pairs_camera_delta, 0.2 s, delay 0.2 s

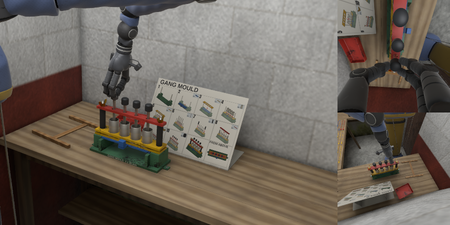R -213 -80 1701, -23 85 47, -48 32 -82, 17, tips 0 -19 176, 15 22 178, -15 20 178. Base. Camera 860, 6 -92 -39

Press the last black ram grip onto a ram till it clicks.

position x=+0 y=+11 z=+5 rotation rx=+0.0 ry=+0.0 rz=+0.0 grip=-15 thumb thumb_x=+0 thumb_y=+25 thumb_z=-12 index index_x=+0 index_y=-22 index_z=-8 middle middle_x=+0 middle_y=-20 middle_z=-8 | base forward=+0 left=+0 turn_left=+0.0
